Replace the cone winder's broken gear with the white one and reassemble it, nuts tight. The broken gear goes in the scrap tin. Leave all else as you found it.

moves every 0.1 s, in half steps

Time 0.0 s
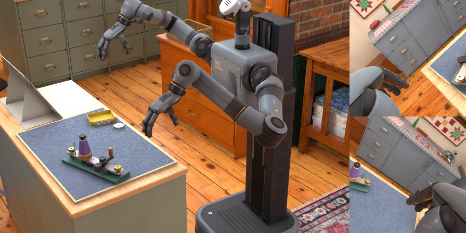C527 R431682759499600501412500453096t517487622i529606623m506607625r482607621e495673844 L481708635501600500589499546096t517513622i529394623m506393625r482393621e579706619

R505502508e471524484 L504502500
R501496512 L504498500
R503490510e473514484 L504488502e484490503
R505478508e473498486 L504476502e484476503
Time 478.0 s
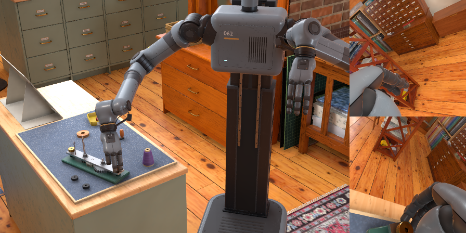C527 R435756651500600501509501400019t516530623i525566624m506564624r487540559e461693759 L587667592501600501529499596096t517513622i529394623m506393625r482393621e668664651

R504500500496600500500e570574500
R506498500498604502500
R504498498500610502500t503511497r500501499
R504500496498614502500
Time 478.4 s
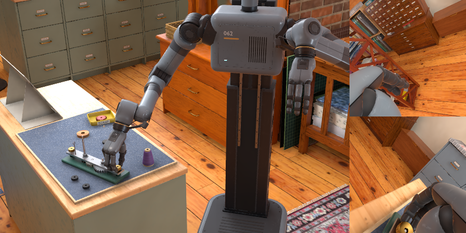C527 R435757652501600500435500424019t516529623i525566624m506564624r487541558e480709760 L587667592501600501529499596096t517513622i529394623m506393625r482393621e668664651

R502498498498616502500
R502498498500616502500i500495499m500497499r500501499
R502500496500616502500e546522368
R502498496500584504500
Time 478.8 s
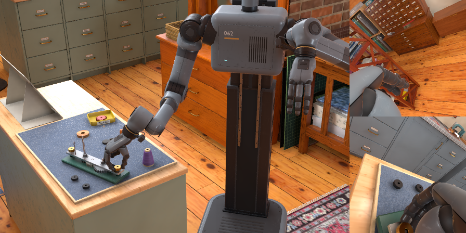C527 R435757651500600499400500498019t516529623i525565624m506564624r486543557e496719741 L587667592501600501529499596096t517513622i529394623m506393625r482393621e668664651

R502498498500536504500i500496499m500498499
Rt501505499i500499500m500498499
R500498502500498500500t500499500i500501500m500499500
R500498502500464500500t500498500i500501500m500500499
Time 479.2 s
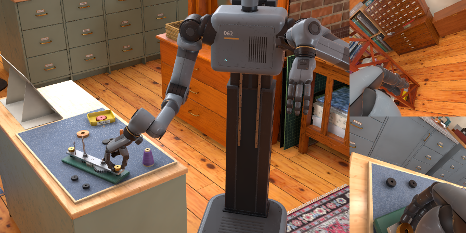C527 R435757651500600499400500502021t516528623i525566624m506565624r486543556e498719736 L587667592501600501529499596096t517513622i529394623m506393625r482393621e668664651

R500500502500418500500t500498500i500502500m500501500
R502502504500390500500t500499500
R502502506500384500500i500501500m500501500e421460570
R500500506500386500500i500499500
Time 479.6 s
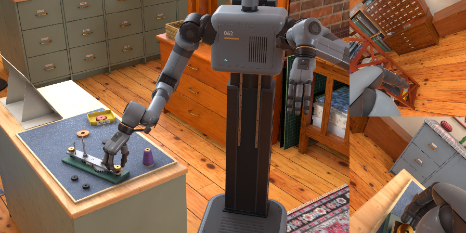C527 R435757651499600500429499429024t516526623i525567624m506566624r486543556e488714754 L587667592501600501529499596096t517513622i529394623m506393625r482393621e668664651

R500502504500386498500
R500500504498392498500t500499500m500502500r500499502
R498500504498398498500i500501500r500498504
R496500506500400498500e412426453
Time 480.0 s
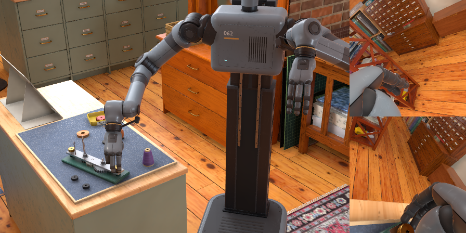C527 R436757651498600500493500400025t516525623i525566624m506568624r487542558e466697762 L587667592501600501529499596096t517513622i529394623m506393625r482393621e668664651

R496498506500400498500r500499505
R498498504500398498500i500501500r500500504
R498498502500392498500
R502498502500386496500r500500502
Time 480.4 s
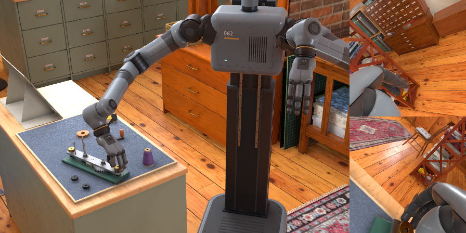C527 R435757651498600499565501424027t516525623i525568624m506568624r487541563e455688749 L587667592501600501529499596096t517513622i529394623m506393625r482393621e668664651

R502498502502382496500
R504496504502392498500
R504496504500432498500
hold
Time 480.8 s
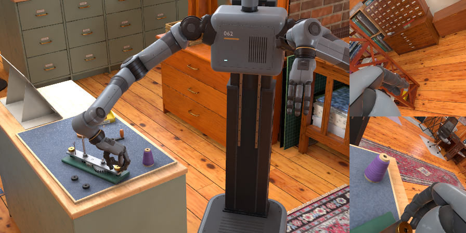C527 R435756650500600498599500487027t516525623i525568624m506568624r487541564e454686728 L587667592501600501529499596096t517513622i529394623m506393625r482393621e668664651

R505498508502496500500r500500501
Rr500500502
R502500504t500502500i500499500m500498500
Rt500505500i500497500m500496500
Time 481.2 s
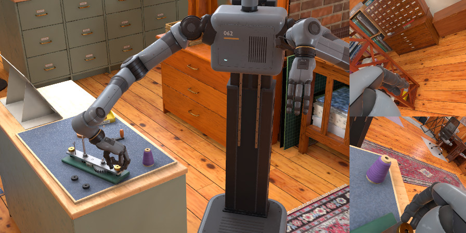C527 R435756651500600499599500488025t516526623i525568624m506567624r487541566e454686727 L587667592501600501529499596096t517513622i529394623m506393625r482393621e668664651

hold
Ri500497500
Rt501502499i500501500m500500499
Rt501507498i500498499m500498499r500500498
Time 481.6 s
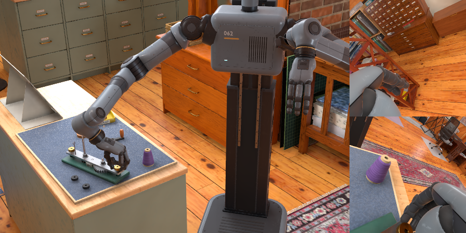C527 R435756651500600499599500488021t516528623i525567624m506566624r487541566e454686727 L587667592501600501529499596096t517513622i529394623m506393625r482393621e668664651

Rt502512497i500496499m500496498r500500497
Rt501511497
R504500504500508500500i500495499m500495498r500500497
R504502506500550502500i500494499m500494499r500500497
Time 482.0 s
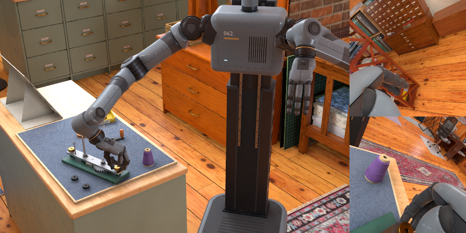C527 R435756651500600500598500481019t516530623i525566624m506565623r487541563e454686727 L587667592501600501529499596096t517513622i529394623m506393625r482393621e668664651

R504502506500592502500
R502502506498612500500t501511497m500495499r500500497
R500502506498616500500i500496499
R502502504498608500500
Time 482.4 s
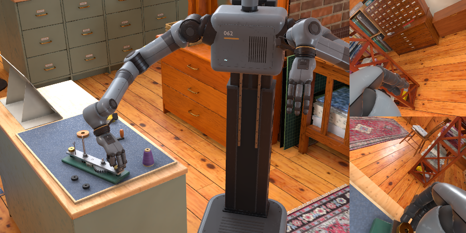C527 R435756651499600501553501415019t516530623i525566624m506564624r487541559e456688749 L587667592501600501529499596096t517513622i529394623m506393625r482393621e668664651

R502502504498600500500r500501498
R502502502498594500500e533532535
R502502502498592502500
R504502502498594502500t502511497r500501498e570582496
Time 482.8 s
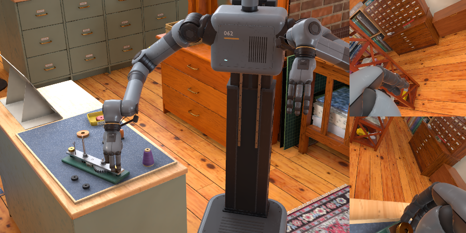C527 R435756651500600500486500401019t516530623i525566624m506564624r487542558e463693762 L587667592501600501529499596096t517513622i529394623m506393625r482393621e668664651

R502502500498602502500
R502502500498608502500
R502502500500614502500
R500502498500616502500
